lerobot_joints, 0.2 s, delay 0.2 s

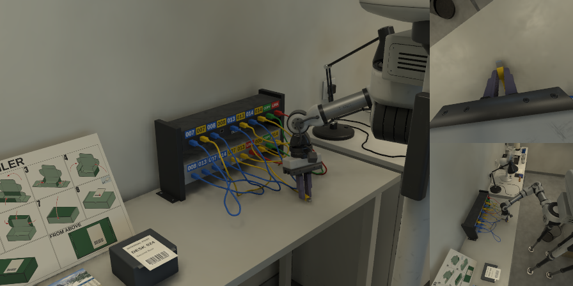R joints 77 91 -114 115 -89 75 52, 587 -148 777, -20 5 -98, 27 96 0, 13. Torso joints 665. Camera -183 848 1457, 71 -60 -38, -65 -76 -3
{"j1.pos": 76.6, "j2.pos": 91.3, "j3.pos": -114.3, "j4.pos": 114.6, "j5.pos": -89.4, "j6.pos": 74.5, "j7.pos": 52.0, "grip.pos": 12, "t1.pos": 664.8}

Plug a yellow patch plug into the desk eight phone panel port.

{"j1.pos": 77.5, "j2.pos": 94.7, "j3.pos": -109.7, "j4.pos": 115.8, "j5.pos": -84.8, "j6.pos": 77.5, "j7.pos": 51.2, "grip.pos": 0, "t1.pos": 663.8}
